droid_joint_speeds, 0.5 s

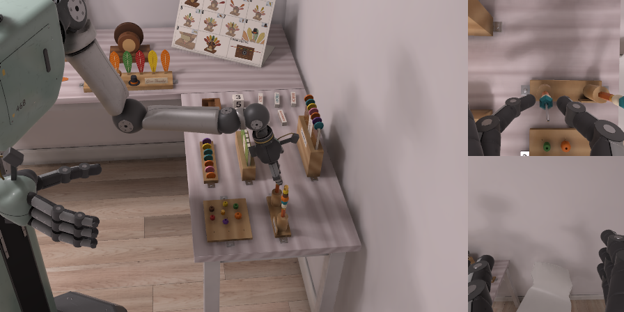R joints -25 60 69 141 -56 4 -172, 476 -345 651, 89 43 -18, 44 -90 2, 126, tips 0 -75 145, 23 74 147, 0 74 147, -23 74 147. L joints 19 6 11 79 8 -80 92, 638 388 133, 31 12 -94, 36 -93 0, 26, tips 0 23 146, 23 -98 133, 0 -21 147, -23 -96 134. Torso joints 924. Base. Camera 899 -936 1334, -22 73 -64, 95 31 3

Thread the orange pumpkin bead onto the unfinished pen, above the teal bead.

[0.00, 0.00, 0.01, 0.00, 0.00, 0.00, 0.00, 0.00, 0.000, 0.000, 0.000, 0.000, 0.000, 0.000, 0.000, 0.000, 0.000, 0.000, 0.000, 0.000, -0.13, -0.02, -0.02, 0.21, 0.02, -0.07, -0.01, 0.78, 0.000, 0.001, -0.001, 0.000, -0.003, -0.002, 0.000, 0.000, 0.000, 0.000, -0.005, -0.003, 0.000, 0.000, 0.000, 0.000]
